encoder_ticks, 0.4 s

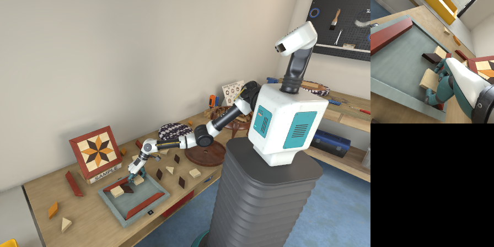R joints 31 13 50 39 -54 -50, 565 -295 21, 0 0 -100, 86 51 0, 31, tips 16 15 110, 16 77 108, 6 45 63, -10 43 56, -22 42 51. Torso joints 448. Base. Camera 561 581 884, -25 -84 -48, -97 25 7
2402,2195,2612,2488,1431,1483,31,16,15,110,16,77,108,6,45,63,-10,43,56,-22,42,51,448,0,0,2048

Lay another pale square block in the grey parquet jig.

2407,2195,2599,2492,1436,1475,35,15,13,114,15,80,114,6,44,64,-10,42,56,-21,41,51,448,0,0,2048
